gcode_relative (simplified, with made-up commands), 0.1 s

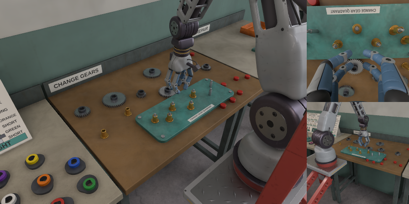R 688 -93 81, 1 0 -100, -2 100 0, 25, tips 18 -21 147, 18 20 147, -18 20 147, -18 -20 146. Base. Camera 170 477 608, 60 -50 -62, -64 -76 0

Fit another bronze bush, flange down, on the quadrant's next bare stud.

G91 G1 X3.6 Y23.6 Z0.7 A0.0 B0.0 C0.0 S25.1
